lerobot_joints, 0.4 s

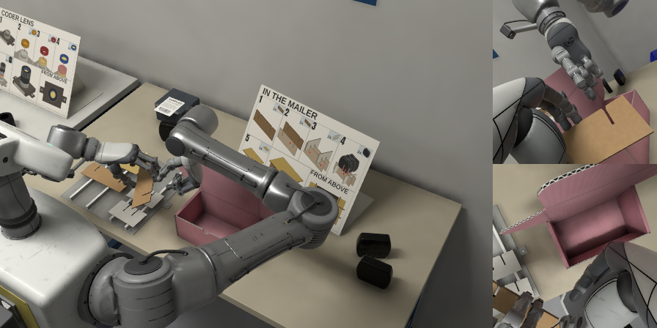R joints 71 37 -59 121 92 -88 155, 482 61 230, -41 70 -59, 30 -51 -81, 10, tips 15 31 134, 17 69 135, 7 47 81, -11 43 72. L joints 32 78 -61 139 17 -16 48, 483 144 195, 25 -41 -88, -47 74 -48, 56, tips 12 -13 134, 26 -86 136, 6 -86 135, -11 -45 63. Torso joints 799. Base. Camera -267 -675 1257, 61 40 -68, 53 -85 -1
{"right_j1.pos": 70.9, "right_j2.pos": 37.1, "right_j3.pos": -58.6, "right_j4.pos": 121.1, "right_j5.pos": 91.7, "right_j6.pos": -87.5, "right_j7.pos": 155.1, "right_grip.pos": 10, "right_thumb_x.pos": 15.4, "right_thumb_y.pos": 31.4, "right_thumb_z.pos": 134.2, "right_index_x.pos": 16.9, "right_index_y.pos": 69.0, "right_index_z.pos": 135.5, "right_middle_x.pos": 6.7, "right_middle_y.pos": 47.0, "right_middle_z.pos": 80.6, "right_ring_x.pos": -10.7, "right_ring_y.pos": 43.4, "right_ring_z.pos": 71.6, "left_j1.pos": 32.0, "left_j2.pos": 78.5, "left_j3.pos": -61.2, "left_j4.pos": 139.1, "left_j5.pos": 17.2, "left_j6.pos": -15.5, "left_j7.pos": 48.4, "left_grip.pos": 54, "left_thumb_x.pos": 12.5, "left_thumb_y.pos": -13.4, "left_thumb_z.pos": 134.2, "left_index_x.pos": 26.1, "left_index_y.pos": -85.5, "left_index_z.pos": 135.5, "left_middle_x.pos": 6.5, "left_middle_y.pos": -86.2, "left_middle_z.pos": 135.2, "left_ring_x.pos": -10.7, "left_ring_y.pos": -45.4, "left_ring_z.pos": 62.8, "t1.pos": 798.7, "forward.pos": 0.0, "left.pos": 0.0, "turn_left.pos": 0.0}

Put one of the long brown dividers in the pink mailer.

{"right_j1.pos": 70.9, "right_j2.pos": 37.1, "right_j3.pos": -58.6, "right_j4.pos": 121.1, "right_j5.pos": 91.7, "right_j6.pos": -87.5, "right_j7.pos": 155.0, "right_grip.pos": 10, "right_thumb_x.pos": 15.2, "right_thumb_y.pos": 31.2, "right_thumb_z.pos": 134.2, "right_index_x.pos": 16.7, "right_index_y.pos": 69.3, "right_index_z.pos": 135.5, "right_middle_x.pos": 6.6, "right_middle_y.pos": 47.3, "right_middle_z.pos": 80.4, "right_ring_x.pos": -11.2, "right_ring_y.pos": 43.4, "right_ring_z.pos": 71.5, "left_j1.pos": 33.6, "left_j2.pos": 77.7, "left_j3.pos": -62.2, "left_j4.pos": 138.3, "left_j5.pos": 18.1, "left_j6.pos": -13.1, "left_j7.pos": 47.0, "left_grip.pos": 40, "left_thumb_x.pos": 13.2, "left_thumb_y.pos": -20.6, "left_thumb_z.pos": 133.9, "left_index_x.pos": 25.7, "left_index_y.pos": -81.8, "left_index_z.pos": 135.3, "left_middle_x.pos": 6.3, "left_middle_y.pos": -83.4, "left_middle_z.pos": 134.6, "left_ring_x.pos": -10.7, "left_ring_y.pos": -44.6, "left_ring_z.pos": 63.5, "t1.pos": 798.7, "forward.pos": 0.0, "left.pos": 0.0, "turn_left.pos": 0.0}
